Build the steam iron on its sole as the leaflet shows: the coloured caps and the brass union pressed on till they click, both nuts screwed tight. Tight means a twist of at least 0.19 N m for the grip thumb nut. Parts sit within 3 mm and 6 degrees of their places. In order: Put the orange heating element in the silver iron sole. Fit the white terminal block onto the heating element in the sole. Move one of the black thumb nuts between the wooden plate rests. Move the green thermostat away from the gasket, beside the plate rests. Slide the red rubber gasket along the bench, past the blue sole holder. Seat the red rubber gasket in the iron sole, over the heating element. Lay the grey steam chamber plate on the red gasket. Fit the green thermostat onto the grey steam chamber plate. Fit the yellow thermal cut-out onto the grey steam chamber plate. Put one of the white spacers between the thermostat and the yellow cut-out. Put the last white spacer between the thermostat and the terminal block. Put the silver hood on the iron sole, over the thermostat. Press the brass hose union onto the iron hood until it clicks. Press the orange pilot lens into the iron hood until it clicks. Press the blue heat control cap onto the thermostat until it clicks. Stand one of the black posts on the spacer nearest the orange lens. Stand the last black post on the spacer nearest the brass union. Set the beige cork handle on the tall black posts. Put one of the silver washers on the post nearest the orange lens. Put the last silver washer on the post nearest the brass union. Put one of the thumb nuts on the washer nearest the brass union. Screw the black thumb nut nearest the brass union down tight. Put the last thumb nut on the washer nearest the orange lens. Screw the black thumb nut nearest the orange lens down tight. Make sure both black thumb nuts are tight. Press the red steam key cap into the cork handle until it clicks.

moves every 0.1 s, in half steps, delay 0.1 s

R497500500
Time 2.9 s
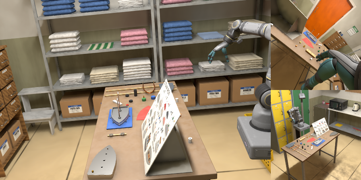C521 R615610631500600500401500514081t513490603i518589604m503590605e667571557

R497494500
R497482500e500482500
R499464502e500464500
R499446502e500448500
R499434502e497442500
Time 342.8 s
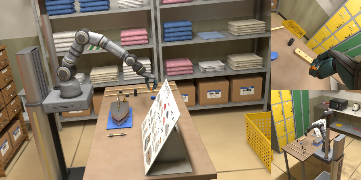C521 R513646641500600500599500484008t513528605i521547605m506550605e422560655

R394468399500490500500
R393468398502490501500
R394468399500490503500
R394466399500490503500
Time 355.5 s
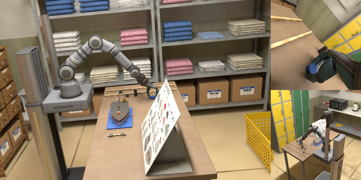C521 R518674674500600500600500501027t512516605i520556605m506555606e435573670

Ri499496499
hold
hold
R498470496
R495442485
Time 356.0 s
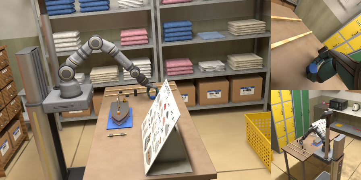C521 R518674674500600500600500501027t512517604i520556606m506556605e435573670

R481422455
R465420420
R453424394
R448426382t501507499i500495499
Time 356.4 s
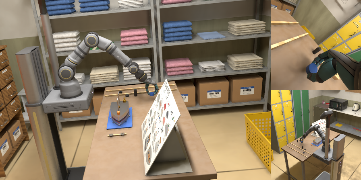C521 R516666671500600500600500501027t512517604i520556606m506556605e430567666

R443430378
R438434379500500500500
R428440381
R417448385
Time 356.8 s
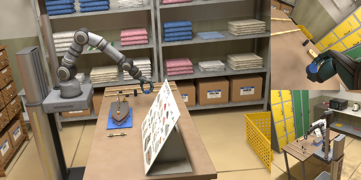C521 R507653650500600500600500501026t512517604i521556606m506557605e419559652

R405460390
R395470395502502501500
R386482403
R378490409
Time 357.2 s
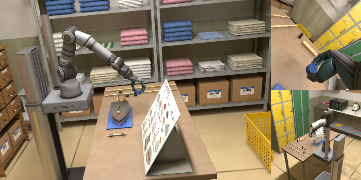C521 R493646632501600500600499500026t512517604i521556606m506557605e404554644

R377496416
R382502426e444484523
R409512443
R439522461
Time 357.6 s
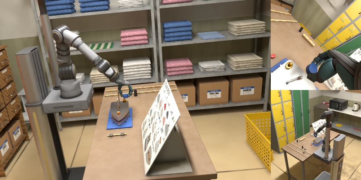C521 R476645620500600500600500500026t512517604i521556606m506557605e392551644

R468520478
R485514490
hold
hold
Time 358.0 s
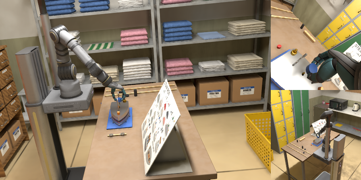C521 R466648614500600501600500500026t512517604i521556606m506557605e389551644

hold
hold
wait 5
R500518500t501511498i498492498m500497499
R499538502t502518496i498489497m500494498
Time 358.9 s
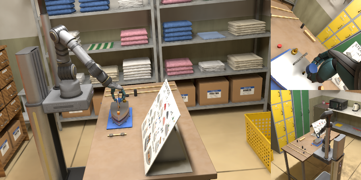C521 R466648614500600500600500500026t512517604i521556606m506557605e389551644

R499546502t502519495i498488496m500493497
R499542502t503519495
R502534501m499493498
R502528501
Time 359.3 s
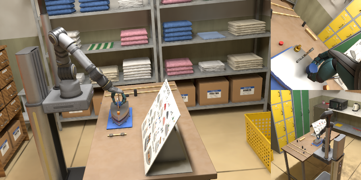C521 R465655614500600501600500500025t512518604i521555605m506556605e389554638

R500526500
R500522500
R501516498
hold
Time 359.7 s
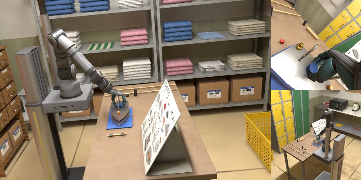C521 R465658614500600500600500500024t512518604i521555605m505555605e389556633

R501512498
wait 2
R501506498
R501502498
R501498498
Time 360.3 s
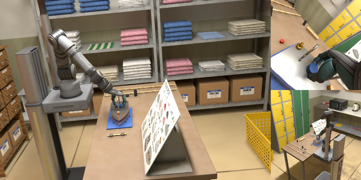C521 R465658614500600500600500500024t512518604i521555605m505555605e389556633

R501494498
hold
hold
hold
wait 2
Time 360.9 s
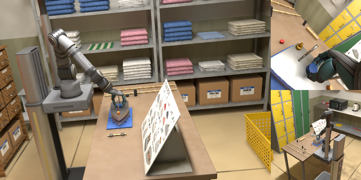C521 R465657614500600501600500500025t512518604i520555605m505555605e389555634

R501500498t502515497i498491498m500496499
Rt501505499i499497499m500499499
Rt500499500i500501500m500501500
Rt500499500i500501500m500501500
Rt500498500i500502500m500502500
Rt500498500i500502500m500503500
Rt500495500i500507500m500507500
Ri500507500m500508500
Rt500498500
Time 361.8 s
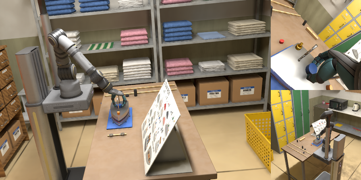C521 R465657614500600500600500500033t512514604i521560606m505560605e389555634

Rt500501500
hold
hold
R500472500
R500438500
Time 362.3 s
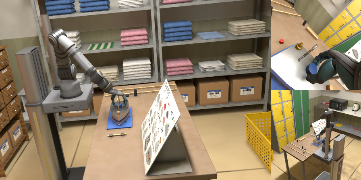C521 R465657614500600501600500500040t512513604i520565605m505566605e389555634

R502400501
R504378511500502500500t500502500i500499500m500498500
R511378536500504500500t501506500i499497500
R520392567500506500500t500502500i500499500
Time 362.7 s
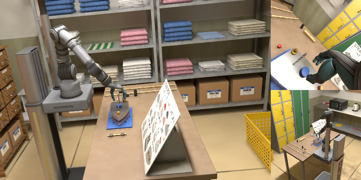C521 R465645614500600500600500499039t512513604i520565605m505565605e389550648

R531432600500508500500
R538472622500510500500
R541504634502512501500e501522616
R541518637502512501500e494526603
